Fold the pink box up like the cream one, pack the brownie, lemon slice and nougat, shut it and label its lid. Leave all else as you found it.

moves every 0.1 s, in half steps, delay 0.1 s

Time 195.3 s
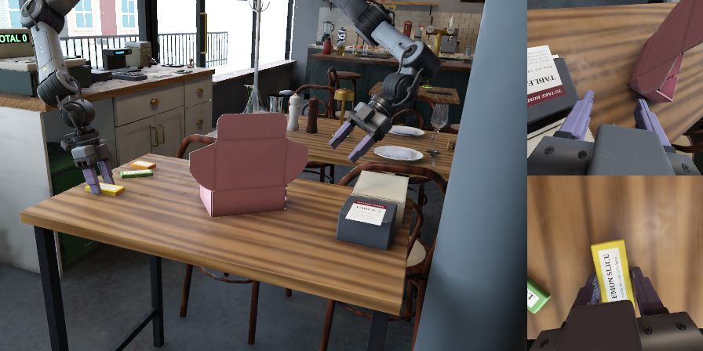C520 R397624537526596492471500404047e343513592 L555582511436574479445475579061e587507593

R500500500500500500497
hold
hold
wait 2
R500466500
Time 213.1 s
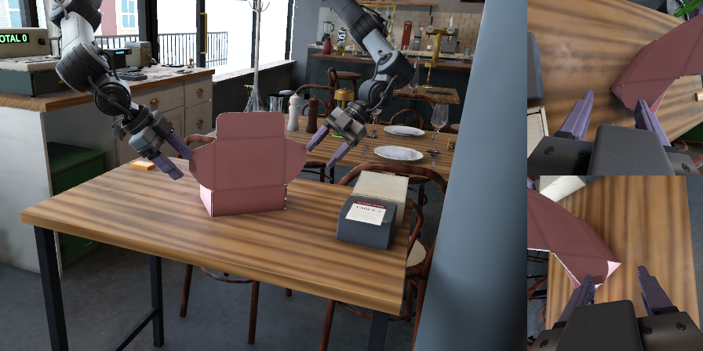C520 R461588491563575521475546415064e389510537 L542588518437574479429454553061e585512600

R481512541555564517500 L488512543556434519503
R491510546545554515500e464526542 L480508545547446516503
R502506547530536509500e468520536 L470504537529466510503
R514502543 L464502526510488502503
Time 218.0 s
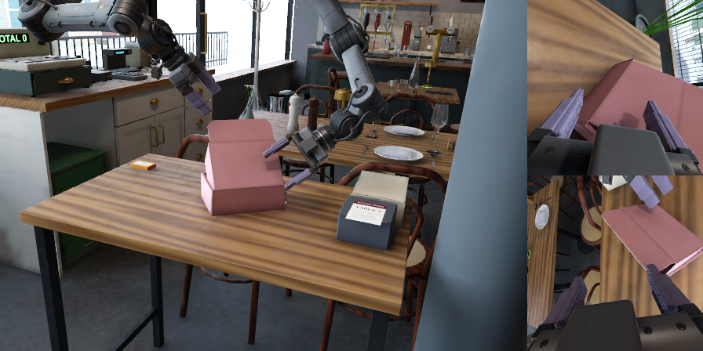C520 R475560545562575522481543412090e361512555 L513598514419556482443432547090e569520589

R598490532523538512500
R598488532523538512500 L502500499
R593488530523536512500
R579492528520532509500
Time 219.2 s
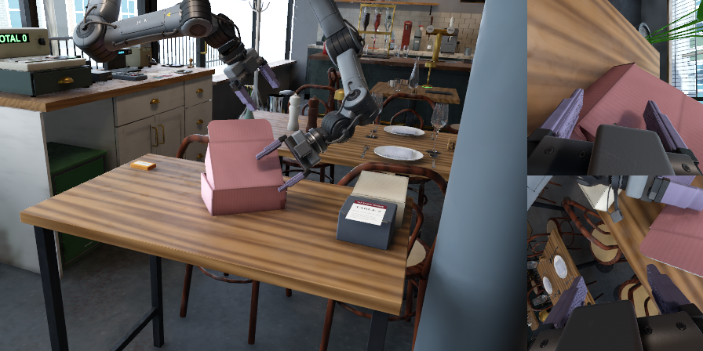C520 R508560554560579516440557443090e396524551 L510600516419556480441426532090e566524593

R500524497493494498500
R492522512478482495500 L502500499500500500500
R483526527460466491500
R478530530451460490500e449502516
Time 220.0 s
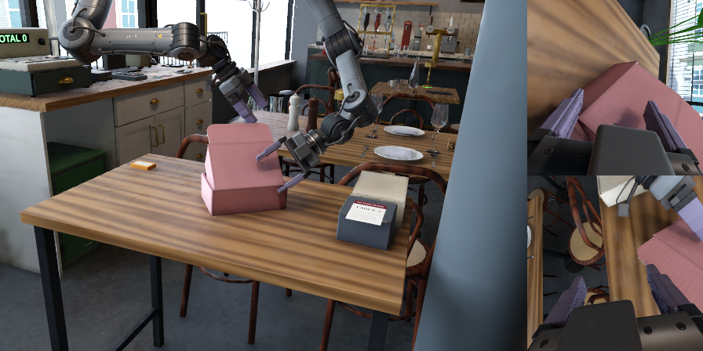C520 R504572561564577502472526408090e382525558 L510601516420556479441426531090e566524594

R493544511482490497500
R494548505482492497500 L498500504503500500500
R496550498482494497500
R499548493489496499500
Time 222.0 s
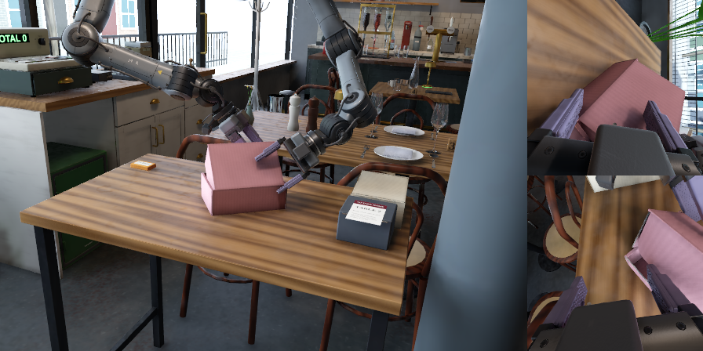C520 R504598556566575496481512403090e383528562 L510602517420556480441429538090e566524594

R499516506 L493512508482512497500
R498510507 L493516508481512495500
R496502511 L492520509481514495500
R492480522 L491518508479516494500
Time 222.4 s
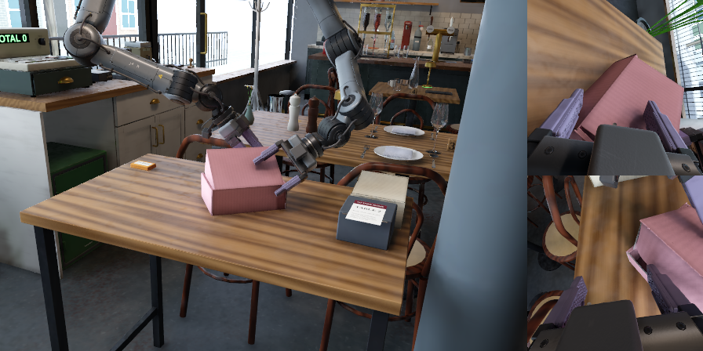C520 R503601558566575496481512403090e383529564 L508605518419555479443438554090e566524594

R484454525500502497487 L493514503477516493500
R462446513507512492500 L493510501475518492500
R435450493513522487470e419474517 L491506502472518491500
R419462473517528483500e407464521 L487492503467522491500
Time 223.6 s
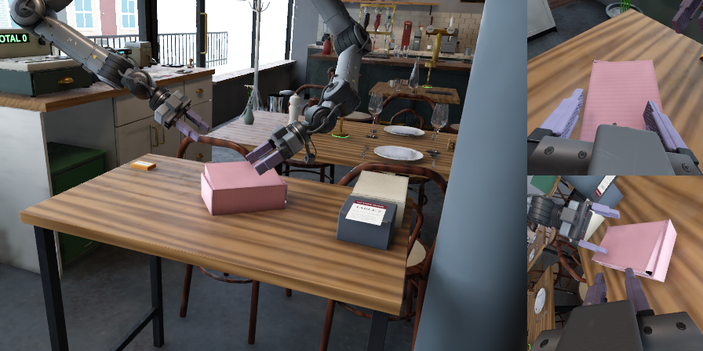C520 R466581537581551471443559442030e345511577 L499597526420556479480508598090e575521603

R489490426524538476500 L494534518497502500500
R488488425521538475500e509512505 L497534505
R489488426521540475500e514514504 L498526504
R489488426522540477500 L500522500
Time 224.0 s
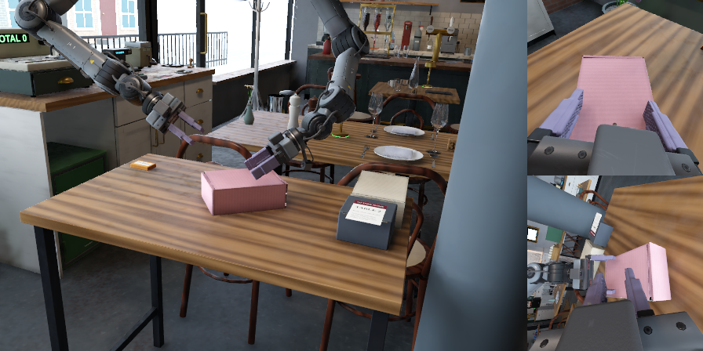C520 R464578521579542456443577472030e347514579 L498604528419555479481509598090e572523603

R489490426522540477500 L502522499
R489490426524540476500
R489490429524540476500 L502514506
R489488429522540477500 L503494503
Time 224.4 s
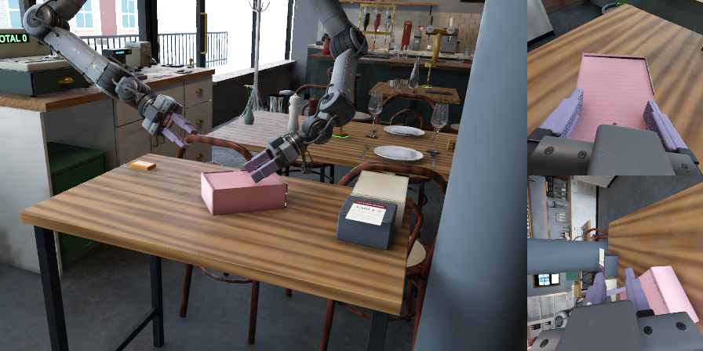C520 R462576504571538440455589503030e352519581 L498604528418554480481507598090e571523601

R489488429522538477500 L503466497
R492488432520536477500 L502432490
R492490439518532481500e529518495 L506414488
R495494465511520488500 L504408489
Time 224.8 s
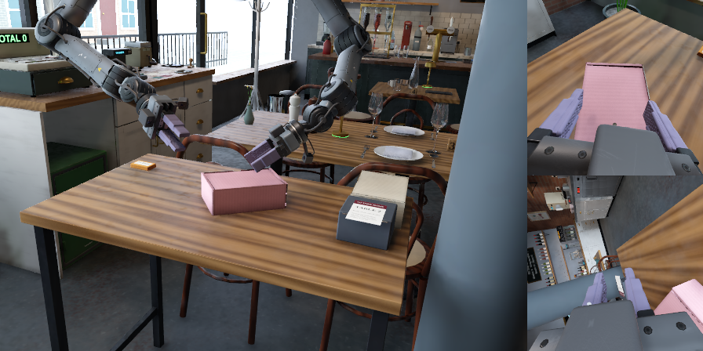C520 R460574491560537429472593525030e358523581 L499594527420556479481509598090e575521604

L502408490
R498502501 L502410490
L502414490
L502424490
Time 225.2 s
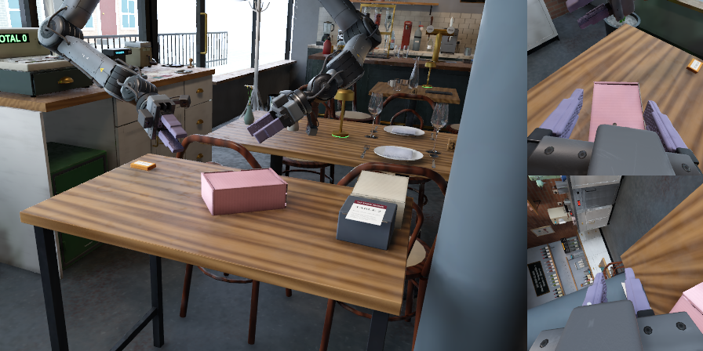C520 R459574488557537427477593529030e360525580 L500572525420556479481509598090e583515606

L502440493
L500468497
L499490498
hold
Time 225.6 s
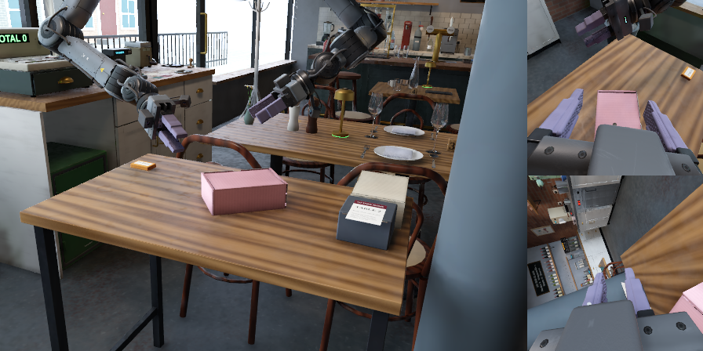C520 R459574488557537427477593529030e360525580 L500564524420556479481509598090e585513605

hold
B500500501
B500500508
B500500520
B500500535
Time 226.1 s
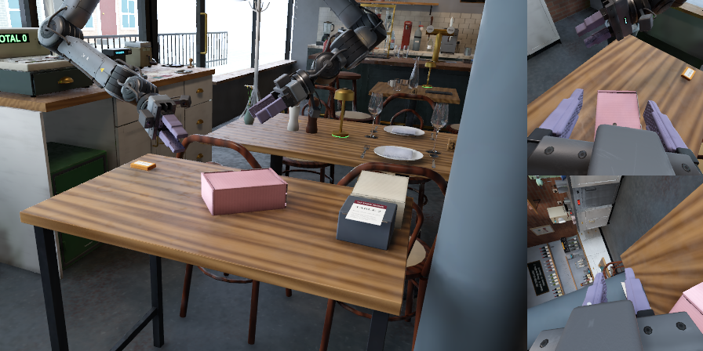C520 R460574488558537428477593529030e360525580 L501564524420556479480509598090e585513606

B500500548
B500500558
B500500566
R500500500 B500500571
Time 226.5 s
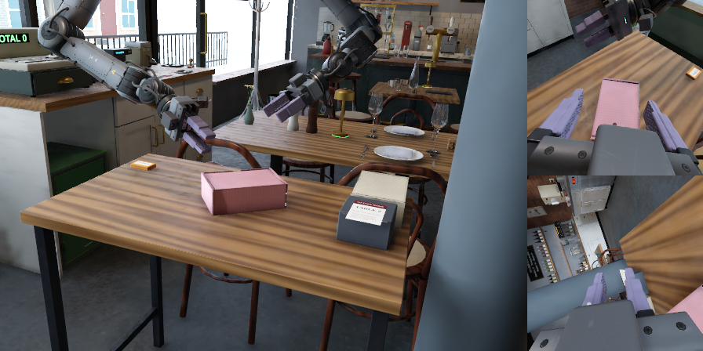C520 R478574489567537436473593526030e367525566 L514564530423556468467509594090e586513623

B500500572
B500500569
B500500564
B500500557
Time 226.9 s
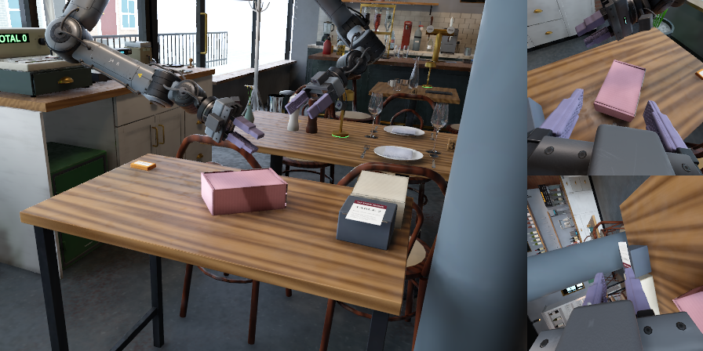C520 R509574497581537454468593518030e384525543 L534564545433556450445509583090e581513655

B500500547
B500500534
B500500519
hold
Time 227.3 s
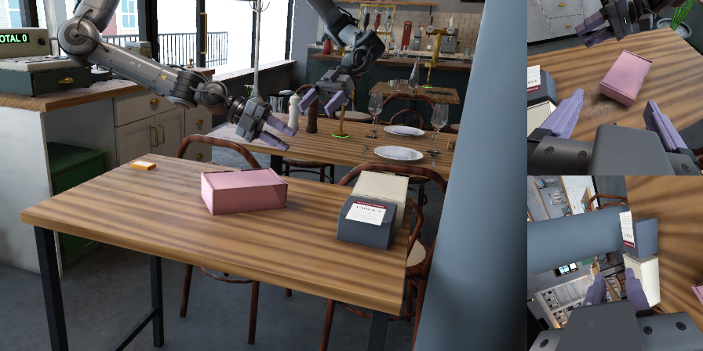C520 R524574503586537464466593514030e392525535 L542564554440556443436509576090e577513667

hold
B500500500
R500508500e500508500 L500508500e500508500
R501524502e500524500 L501524502e500524500
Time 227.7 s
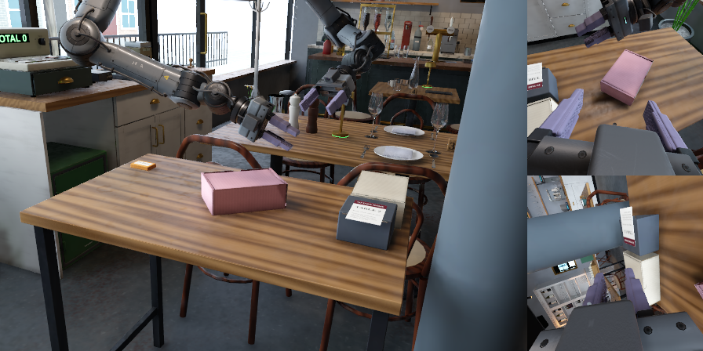C520 R525574504586537466465593514030e393525534 L543564555441556442435509575090e576513668

R500538500e501538502 L500538500e500538500
R500546500e501542502 L500546500e500542500
R500544500e501542502 L500544500e500542500
R500534500e499540498 L500534500e501540502
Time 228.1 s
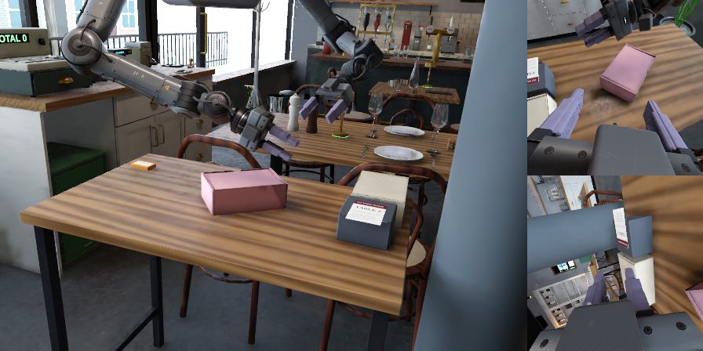C520 R525581504586537466465593514030e393532534 L543572555441556442435509575090e576520668

R500518500e497524497 L500518500e501524502
hold
hold
hold
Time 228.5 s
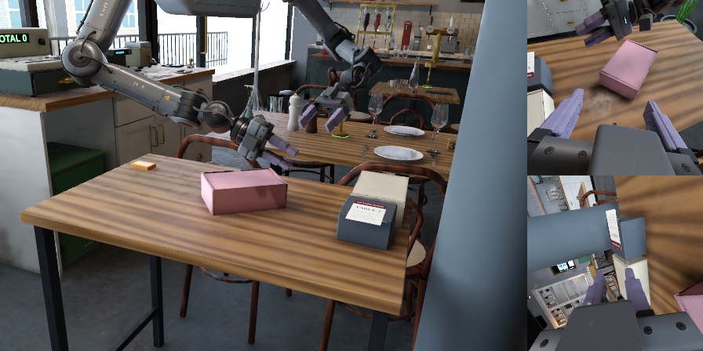C520 R526586504586537466465593514030e393537534 L543576555441556442435509575090e576525668

hold
R510502471 L487504490487518487460
R521506440500502500500 L477508480474536474460
R530506419 L472508471469540468460
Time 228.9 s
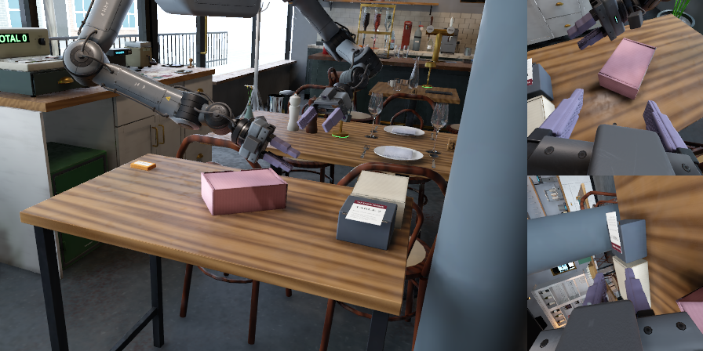C520 R527587500586537465465593514030e394537533 L541577554439556444443518580090e576525667

R533508417500502500500 L467510472469540468500
R538512420500502500500e557498472 L463514473469542468500
R542514428501504502500e563498473 L462514469469542468460
R542514443 L464514468471540470460
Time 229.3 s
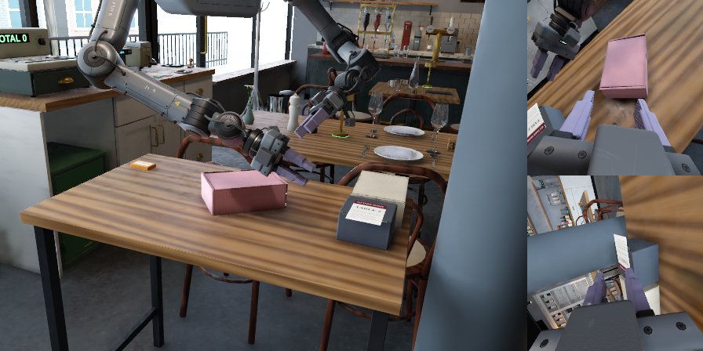C520 R535589482585537464466593514030e405537528 L534580548436559450478548585053e577526657

R537516463 L462516469471540470460
R522510482 L463520470469540468460
R506502495 L465522469469540468460
L467524472469542468470
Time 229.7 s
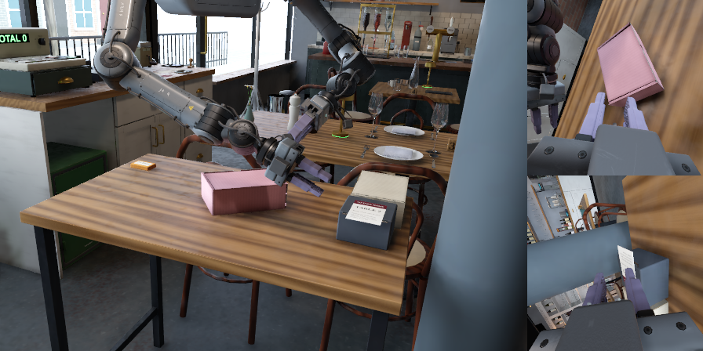C520 R542591475585538463466593515030e416537526 L526584540436563456517567572023e577527645

L471524477469542468500
L481526482471540470500
L487528487472538471500
L493520495482524481500
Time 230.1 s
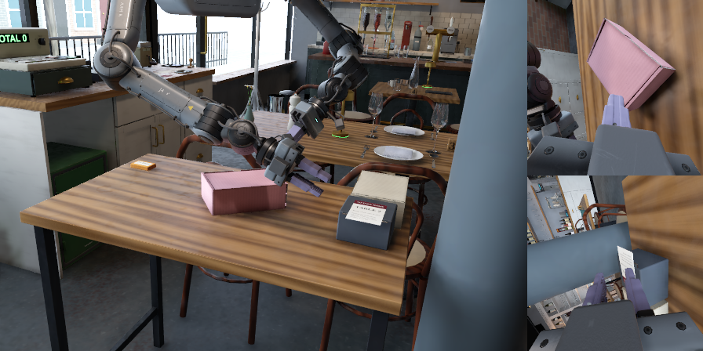C520 R541591475585538463465593515030e416537526 L520590535439569461556572541000e576525633

hold
L500500500
hold
R502504499
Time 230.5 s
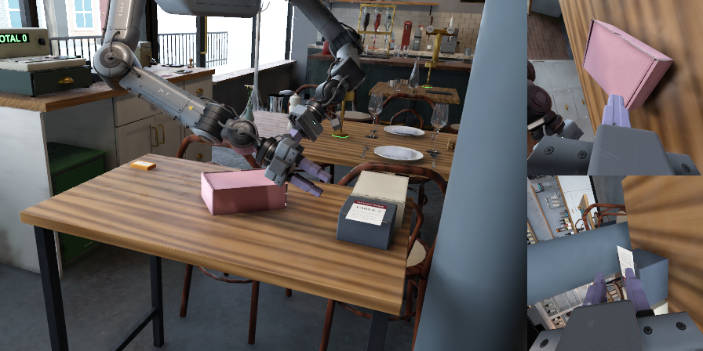C520 R541591475585538463465593515030e416537526 L520591535440570462559572537000e576525633

R512524493
R527546486
R539560481
R546560478
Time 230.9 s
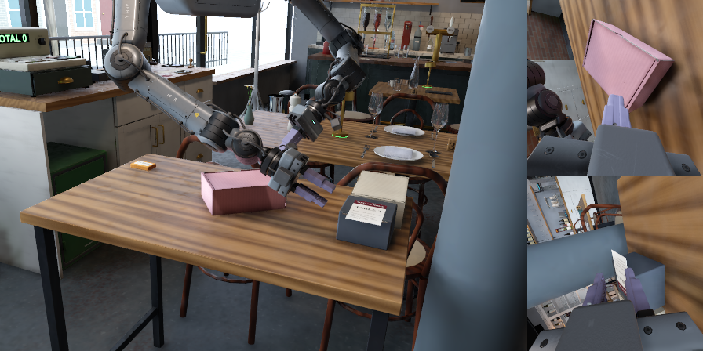C520 R547600472585538463466593515030e427538527 L520591535440570462559572537000e576525633

R554542475
R557520475500500500500
R537494483
R515478493
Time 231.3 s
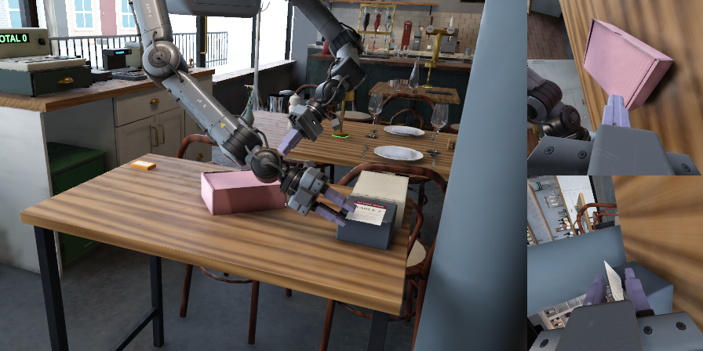C520 R557605468585537463466593515030e444535528 L520591535440570461559572537000e576525633

R497484497
R497494500
hold
R500500500500500500470
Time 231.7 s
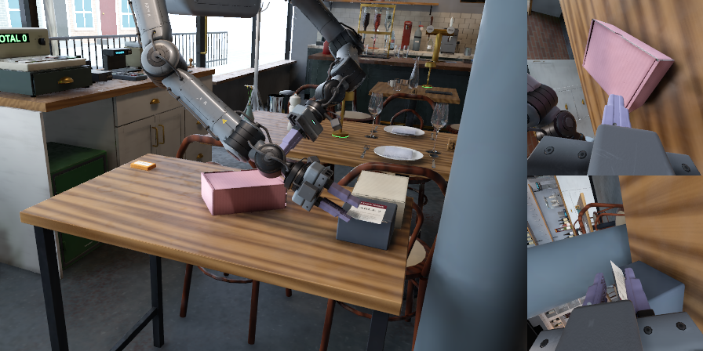C520 R558602467585537463466593515030e444535527 L519591535440570462559572537000e576525633

hold
hold
hold
hold
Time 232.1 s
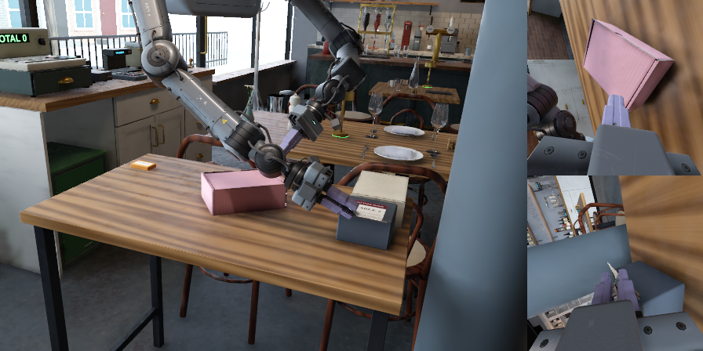C520 R557603467585538463465593515001e443535527 L519591535440570462559572537000e576525633

hold
hold
hold
hold
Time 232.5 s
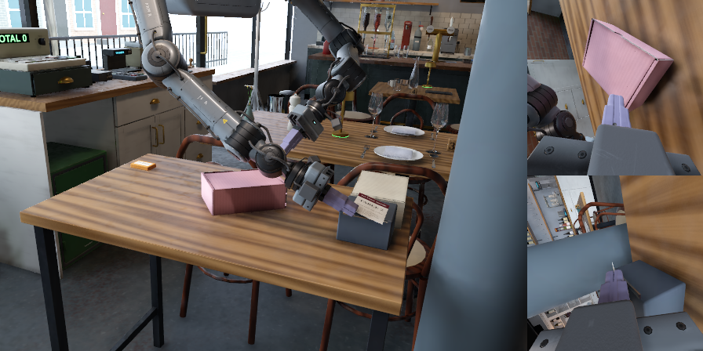C520 R558602468585537464466593515000e444535527 L520591535440570462559572538000e576525633

hold
hold
R496488501
R493474503
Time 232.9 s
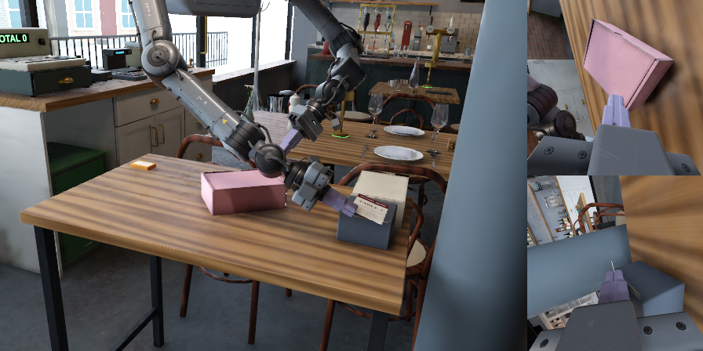C520 R558602467585537463466593515000e444535527 L520591535440570462559572538000e576525633

R490462503e456500484
R487454506
R478440510
R464432519
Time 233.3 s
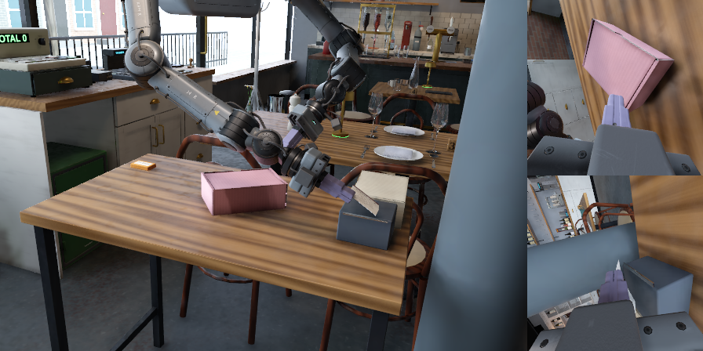C520 R555593469585538463466593515000e435535524 L520591535440570461559572537000e576525633

R443444531500510500500
R426466542500520500500e408514523
R419488552500524500500
R416500555499528498500
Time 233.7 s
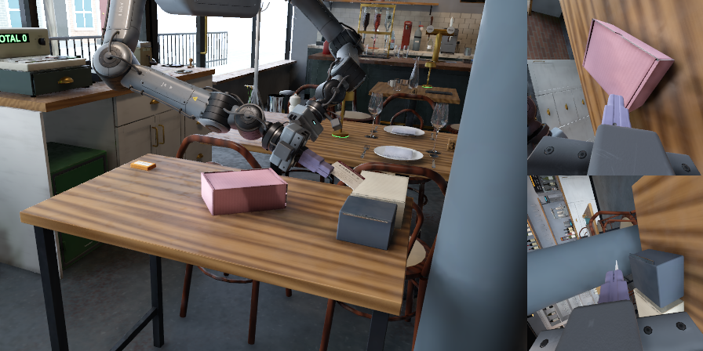C520 R539582477580538453467592519000e411538528 L519591535440570462559572538000e576525633

R414508556499530498500
R411510556499530498500e445516560
R413510555499532498500e455514559
R413510555500532500500
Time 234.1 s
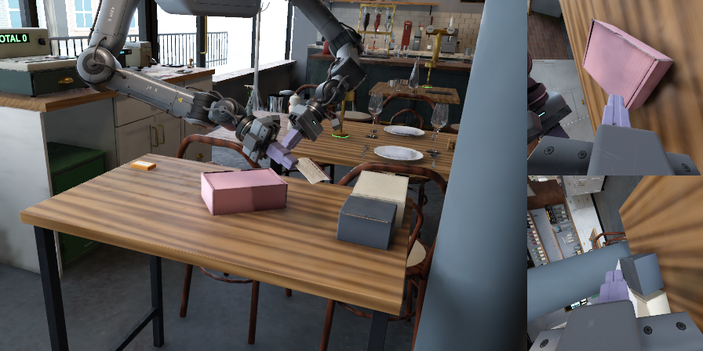C520 R522583488570538439472593525000e401541537 L520591535440570462559572538000e576525633

R413512557500532500500
R410512557498532501500
R410510557498532501500e479512573
R411510556499532498500e484508572
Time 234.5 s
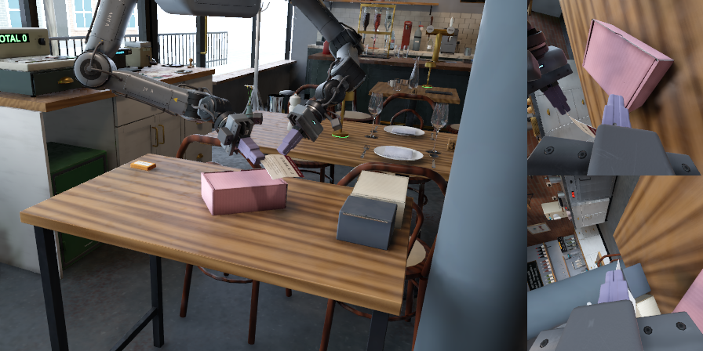C520 R500586502551538423479592532000e391544556 L519591535440570462559572537000e576525633

R411510556497532500500e486506575
R415512561498532501500e490504593
R436522570498526501500e503504608
R465530577498520501500e516500616
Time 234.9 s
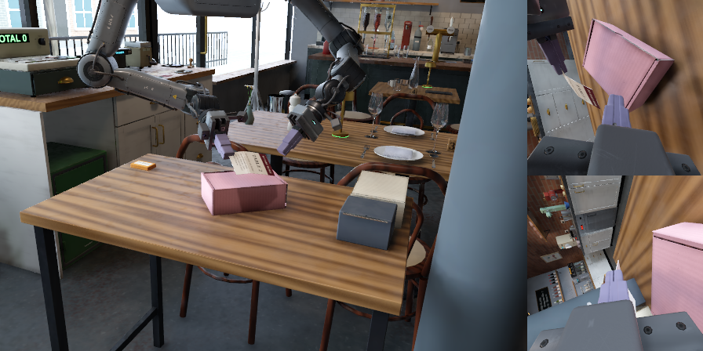C520 R484588513535538414486593535000e388545569 L519591535440570462559572537000e576525633

R492530570e524500591
R508526555e524502552
R510516528e516504520
hold
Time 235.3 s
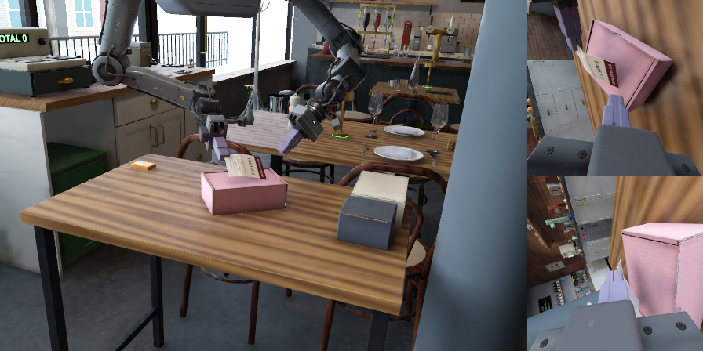C520 R482594527529538412488593536000e392545587 L520591535440570462559572538000e576525633

hold
R500500500
R500502500 L497502500
R500516500 L479508494
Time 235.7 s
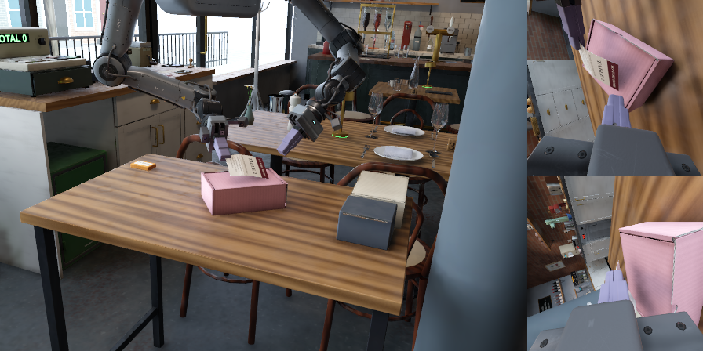C520 R482594527529538412488593535000e393545588 L519591535440570461559572537000e576525633

R500528500 L460516486
R500532500 L449520482
R500532500 L447522481
R502520499 L451528483
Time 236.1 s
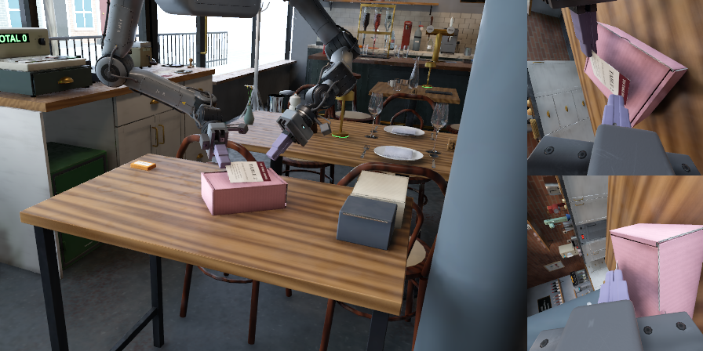C520 R483600527529537412488593535000e394546588 L511594532439570462559572537000e572528629

L457534485
L472540491
R498500501 L487542497
L497534500
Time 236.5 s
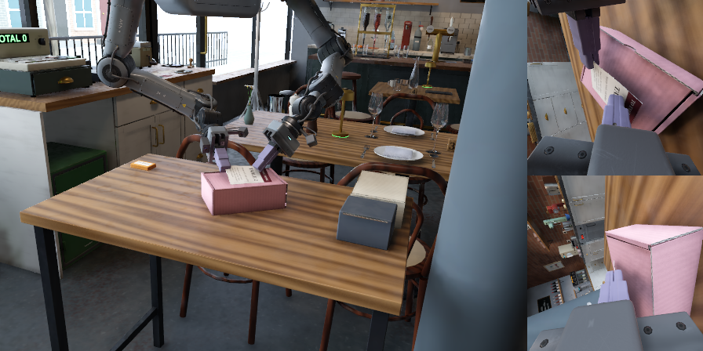C520 R483602527529537412488593535000e395546588 L503603529439570462559572537000e565532624

L500526500
hold
R500500500500502500528 L501508502500500500500
hold
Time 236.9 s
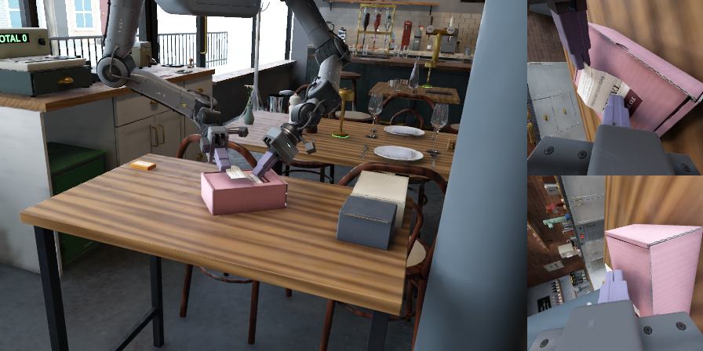C520 R483602527529538412488593536000e395546589 L503606529439569461558572537000e564532624

hold
hold
L500506503
hold
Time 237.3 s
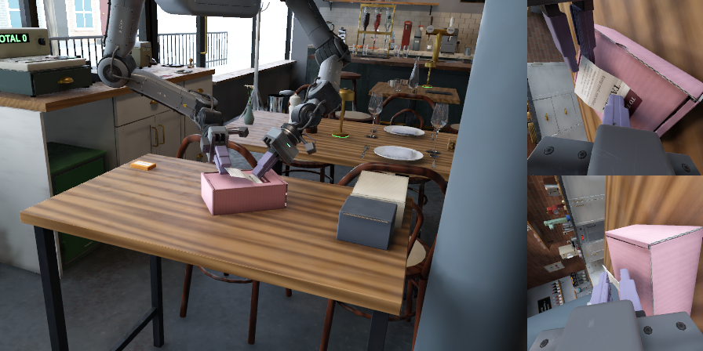C520 R483601527529537412488593535024e396546589 L503606529439569461558572537000e564533624

R498502507
R494498518
R489496532
R487498538
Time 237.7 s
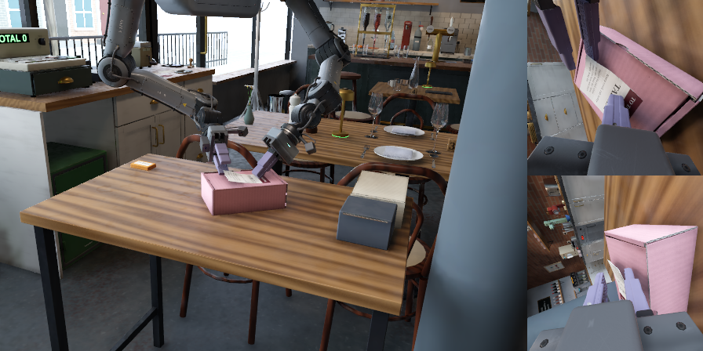C520 R482601530529538412488593536028e395546590 L503606529439569461558572537000e564533624

R485496535500500500505e488486536
R472492513e473482524 L500496503
R456488490500500500511 L497488503
R450488476 L481484492
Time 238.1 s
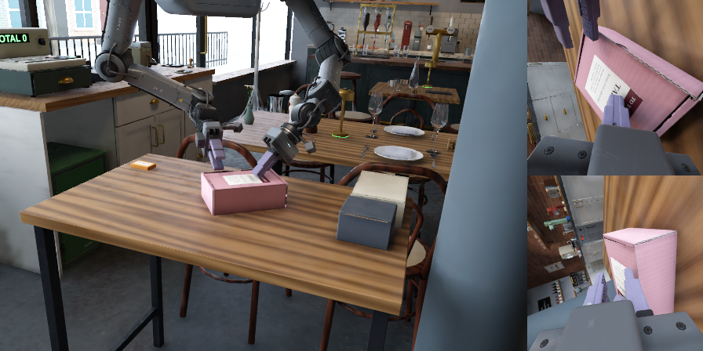C520 R477600534529538412488593536028e392543595 L503605530439569461559572537000e564532624

R450488476500500500516 L466488486
R448488477 L459496487
R448488477499500498505 L462506487
R450488476 L478516492
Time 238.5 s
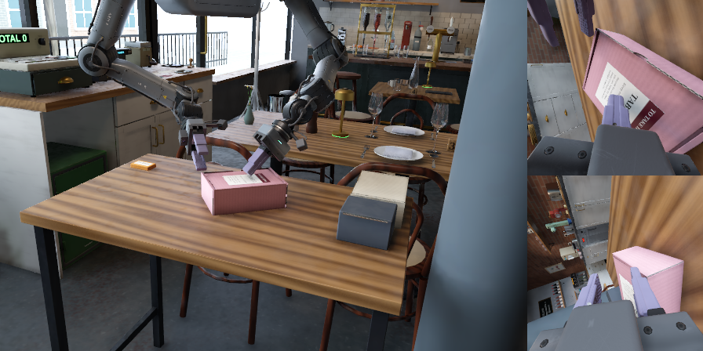C520 R465597529529538412488593536050e381539592 L496604527439569462559572537000e562533622

R450486476500500500506e455478472 L493520498
R451488478 L500512500
R451488478500500500504
R454488478 L501496502
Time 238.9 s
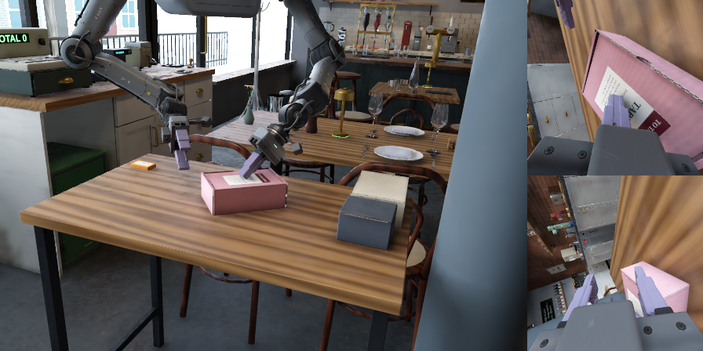C520 R453594523529538412488593536060e369532585 L494606526439569461558572537000e559534620

R462490482 L497488500
R478496492 L483484495
R493498498 L467488488
L459498487
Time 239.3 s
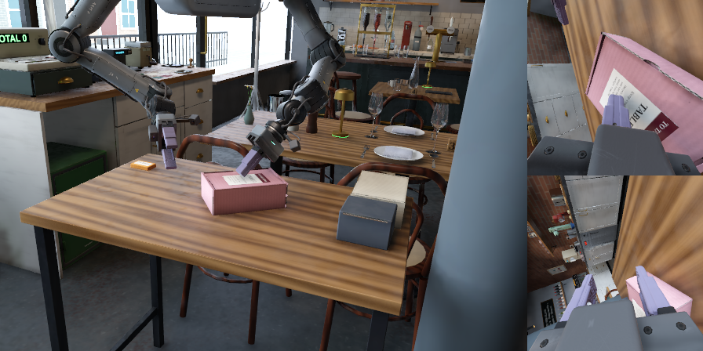C520 R448593521529538412488593536060e365529583 L490603525439569461559572537000e558534619

L462506487
L477514493
L493520498
L501514502
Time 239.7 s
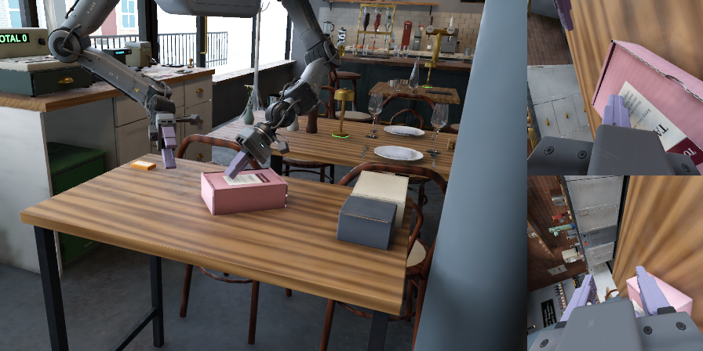C520 R448593521529538412488593536060e365529583 L485606523439570461559572537000e554535616

L501504502
L501492502
L501480502
R500500500 L503480500
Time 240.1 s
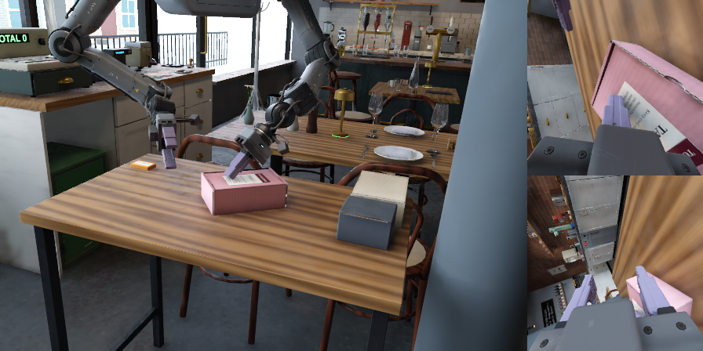C520 R448593521529538412488593536060e365529583 L485604523439569461559572537000e555535616

L502492499
hold
hold
L513476507500500500520
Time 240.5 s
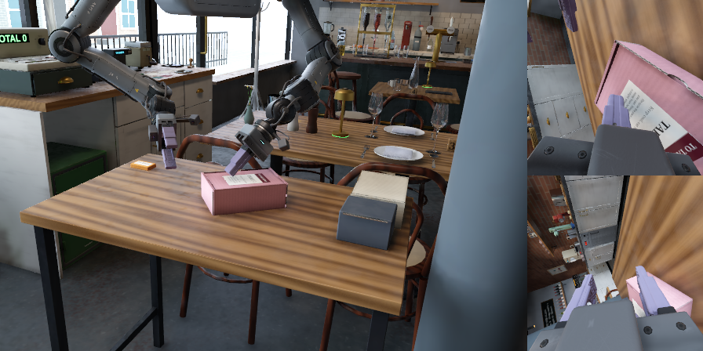C520 R448593521529538412488593536060e365529583 L485603523439569461559572537000e555535616

L531454516500500500540
L554448526500500500540
L568452530500500500540
L574458535500502500540
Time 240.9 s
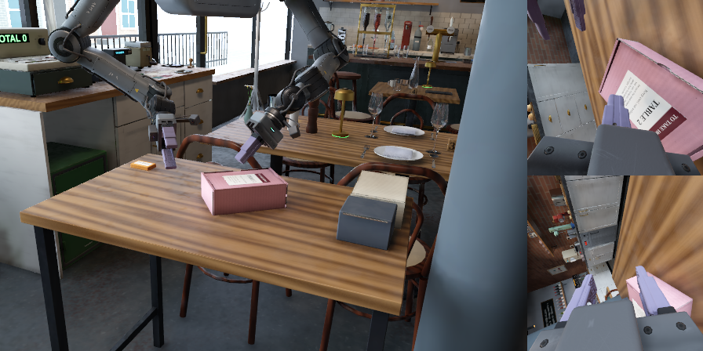C520 R448593521529538412488593536060e365529583 L495593528440570461559572537004e565531623

L577462538500502500540
L577468538500500500540
L574472535501500502526
L562478529
